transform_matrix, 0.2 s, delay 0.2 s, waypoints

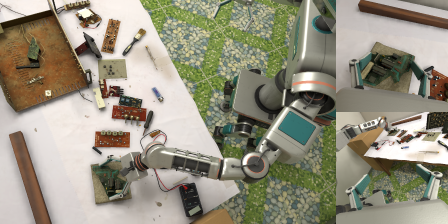R 468 -30 224, 15 85 -50, 94 -28 -18, 144. L 753 770 27, 56 44 -70, 61 -79 0, 127. Camera 667 922 1171, -5 -42 -91, -95 -27 18
right matrix: 0.293 0.943 0.155 0.468 0.444 -0.278 0.852 -0.030 0.847 -0.181 -0.500 0.224; gripper: 0.144
left matrix: 0.552 0.614 0.564 0.753 0.430 -0.790 0.438 0.770 0.714 0.001 -0.700 0.027; gripper: 0.127

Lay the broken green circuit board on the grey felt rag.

right matrix: 0.293 0.943 0.154 0.468 0.443 -0.277 0.852 -0.030 0.847 -0.182 -0.500 0.224
left matrix: 0.552 0.614 0.564 0.753 0.430 -0.789 0.439 0.770 0.714 0.000 -0.700 0.021; gripper: 0.144
